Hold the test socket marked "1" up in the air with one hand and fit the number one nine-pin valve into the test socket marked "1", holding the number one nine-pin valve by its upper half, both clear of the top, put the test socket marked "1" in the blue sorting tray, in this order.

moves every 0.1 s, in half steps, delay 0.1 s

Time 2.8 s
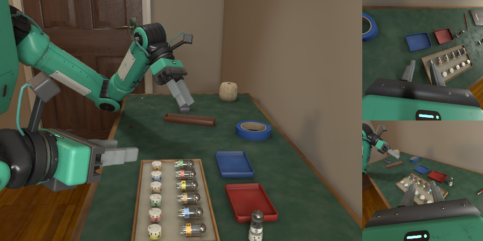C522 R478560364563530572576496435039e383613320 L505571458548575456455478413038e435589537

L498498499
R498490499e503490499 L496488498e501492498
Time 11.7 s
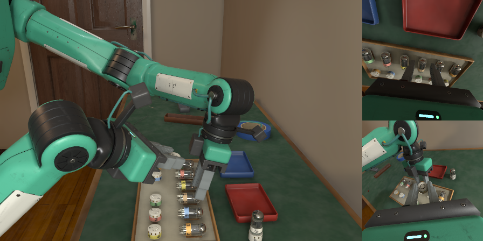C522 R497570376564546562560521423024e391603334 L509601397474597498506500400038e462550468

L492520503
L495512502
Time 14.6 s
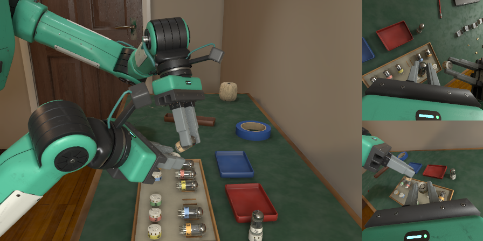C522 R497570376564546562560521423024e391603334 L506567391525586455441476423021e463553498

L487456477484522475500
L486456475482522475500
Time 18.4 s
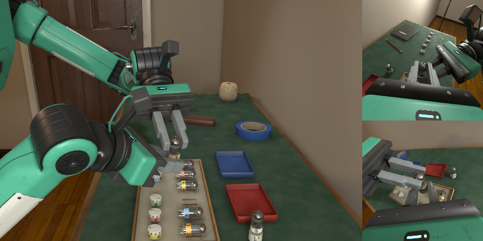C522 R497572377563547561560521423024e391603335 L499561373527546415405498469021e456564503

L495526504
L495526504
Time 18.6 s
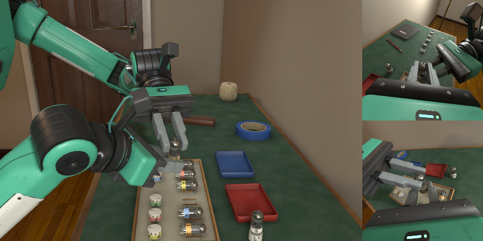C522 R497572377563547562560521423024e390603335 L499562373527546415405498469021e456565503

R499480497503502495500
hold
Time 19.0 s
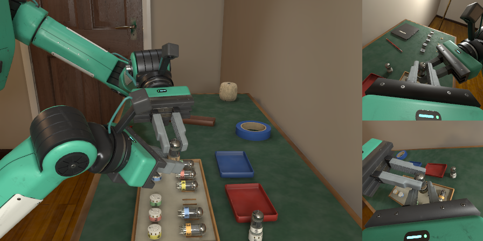C522 R497572377564547561560521422024e390604335 L499562373527546415405498469021e456565503

L497500501504500502500
R499484497501500498500 L498494499502500501500
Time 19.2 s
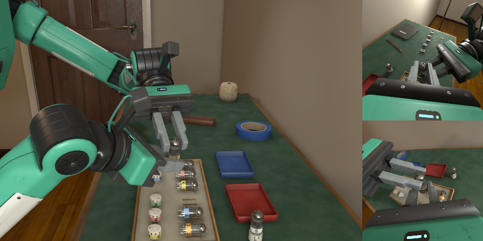C522 R497571377564547562560521423024e391603335 L499561373527546415405498469021e456564503

R498488499500500500500 L498492499
L497490501500500500500
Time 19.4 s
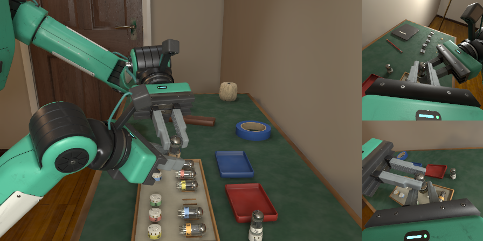C522 R497570376564547562560521423024e391603334 L499560373527546416405498469021e457564503

L497492501
L497492501
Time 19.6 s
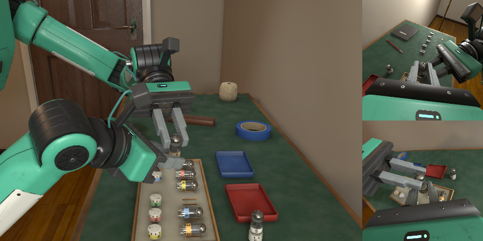C522 R497570376564547562560521423024e392603334 L499559373527546416405498469021e457564503

hold
L497494501
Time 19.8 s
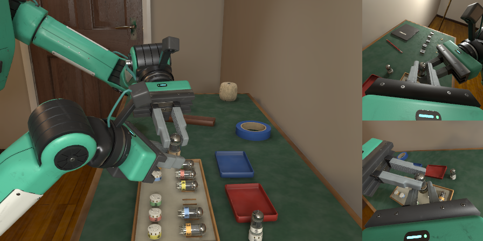C522 R497569376564546562560521423024e392603334 L499559372527546416405498469021e457563502

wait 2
L497494501497500501510
hold
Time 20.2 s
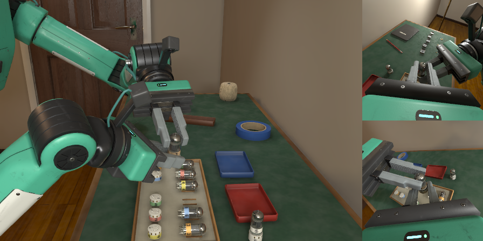C522 R497569376564546562560521423024e392603334 L499559372527546416405498469021e457563502

hold
hold
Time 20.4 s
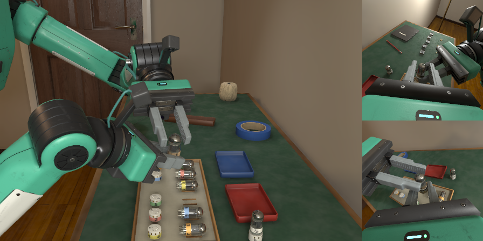C522 R497570376564547562560521423024e392603334 L499558372527546415405497469031e457563502

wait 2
L496494507
L494486515
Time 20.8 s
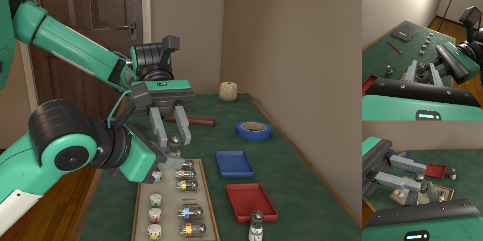C522 R497570376563547562560521423024e392603334 L499559372527546415405497469031e457563503

L490474527
R498498504 L486466540502498501529
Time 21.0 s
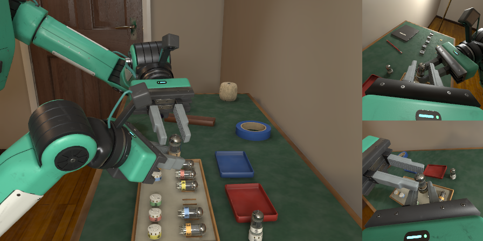C522 R497570376563547562560521423024e392603334 L499557374527546415405497469031e457563505

R503500511498496499500 L484460560504492500500
R510504523496492498500 L481454574504484500500
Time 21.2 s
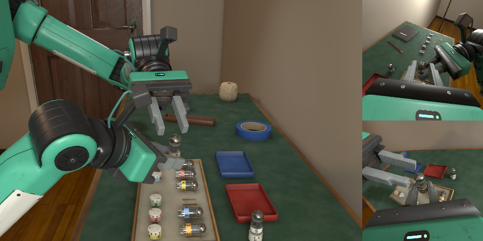C522 R498570377563547562560521423024e392603334 L497553379528547416406497467051e457561509

R524510544497484496500 L479454586505478503500
R536516564496476495500e549492519 L478458593507476504500
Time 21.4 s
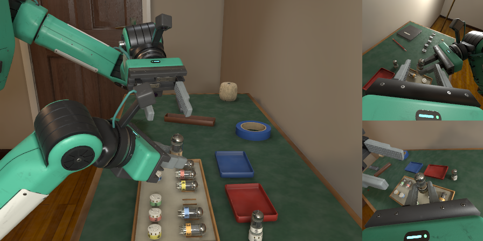C522 R499570378562547563562520424024e393603335 L496549385532547418407498463060e457561512

R543522577496470495500e561488525 L482460590510476503500
R548524584494468494500e566484528 L485464580508478502500
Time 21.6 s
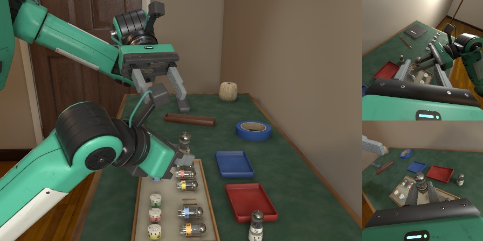C522 R503572385557547568569518430024e398602336 L494545395539550422411498454060e456559519

R550524585495466493500e570480530 L485474558505484503500
R549524587495466493500e573476534 L490482536504490502500
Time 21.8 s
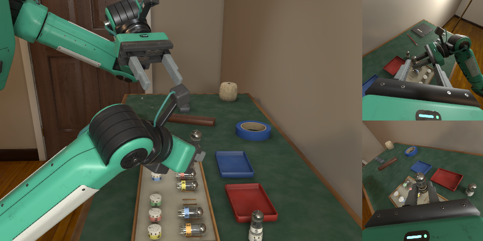C522 R510576396547547574579514441024e409599341 L492540406545553428416499446060e455556525

R548524584495466493500e573472538 L494492515
R548526584495468493500e575466542
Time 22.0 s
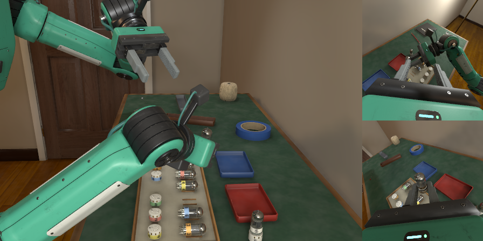C522 R516579406538548579587511452024e417596345 L491539409547554430418498443060e455555526

R548524584495468493500e575462546 L497498501500498500500
R548524584495466493500e578454553
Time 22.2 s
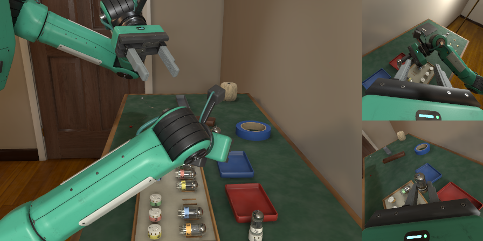C522 R520582413531548582591509460024e421594347 L491539409547554430418498443060e455555527

R547526582495466493500e579446555
R546528581494470494500e576442558
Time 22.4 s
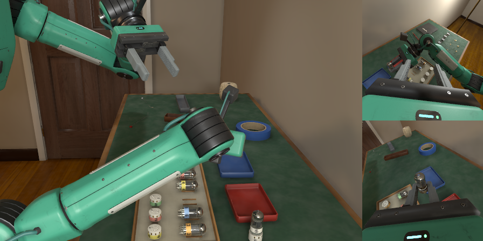C522 R525585422522549584596506472024e429590352 L491539409548554431418498442060e455555526

R538532570496474495500
R527536555496480495500
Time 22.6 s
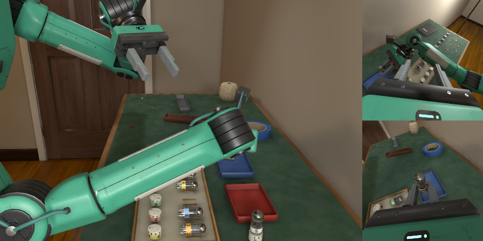C522 R532589433510551586599503486024e441581361 L491539409548554431418498442060e455556526

R515540535497490496500
R506540523499496497500
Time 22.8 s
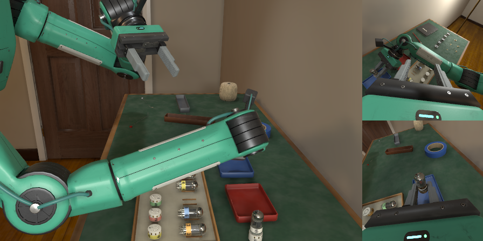C522 R535593438505552586600502493024e444577365 L491539409548554431418498443060e455555526

R502532510
R499518506
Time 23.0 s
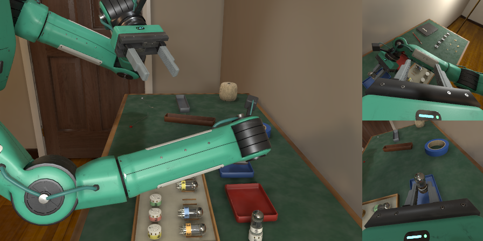C522 R535597440505552586600501494024e444577366 L491539409548554431418498443060e455555526

R499508502
hold
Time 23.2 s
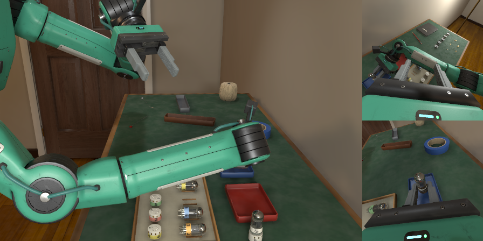C522 R536599440505552586600501494024e444577366 L491539409548554431418498443060e455555526

hold
hold
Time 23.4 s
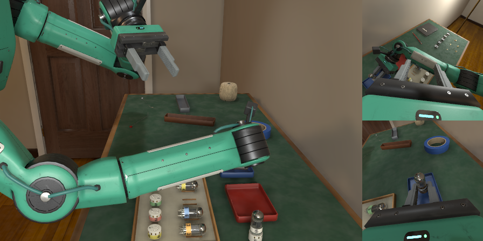C522 R536600440505552585600501494024e444577367 L491539409548554431418498443060e455555526

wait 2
R496498498 L497500496
R497498496
hold
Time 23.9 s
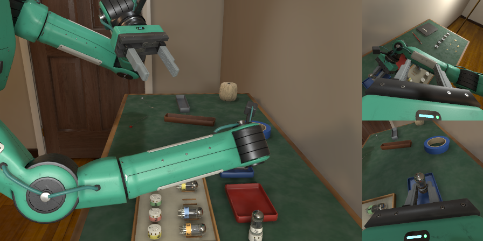C522 R536600440505552585600501494024e444577366 L491539409548554431418498443060e455556526

R496496498
hold
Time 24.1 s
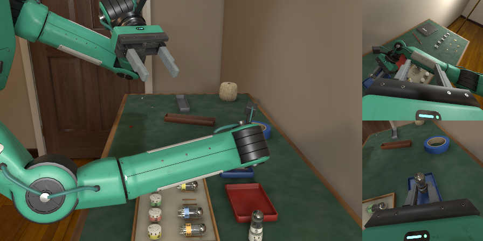C522 R536600440505552585600501494024e444577366 L491539409548554431418498443060e455556526

hold
R497502501
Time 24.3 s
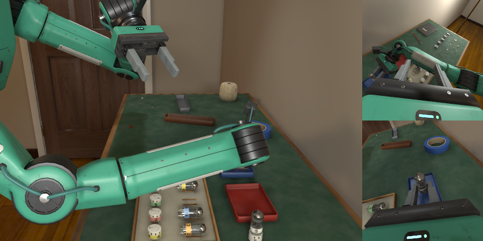C522 R535600440505552585600501494024e444578366 L491539409548554431418498443060e455556526

R497508501 L498498499
R496516500
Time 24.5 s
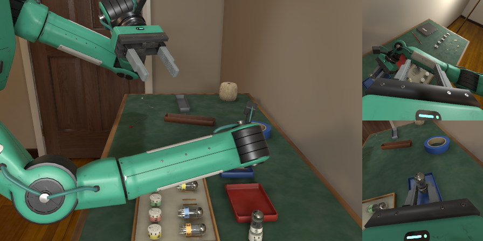C522 R535600440505552585600501494024e444578366 L491539409548554431418498443060e455556526

R494520499
R496518500
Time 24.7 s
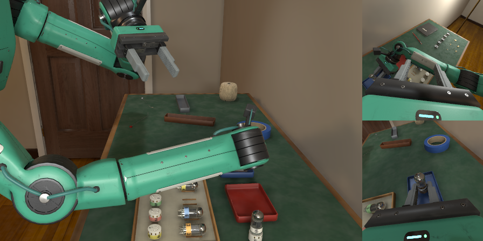C522 R535603440505552585600501494024e443578366 L491539409548554431418498443060e455556526

R496514498
R496510498
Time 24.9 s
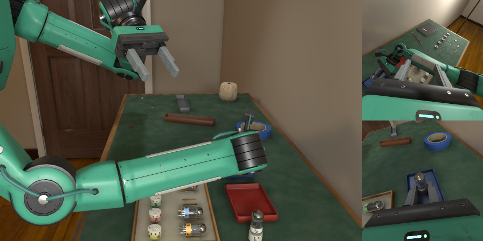C522 R535605440505552586600501494024e443578367 L491539409548554431418498443060e455556526

R498504499
hold
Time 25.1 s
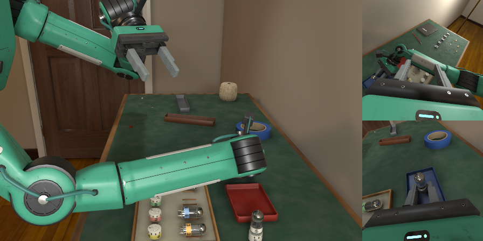C522 R535606440505551586600501494024e443579367 L491539409548554431418498443060e455556526

L498498499
R498500499
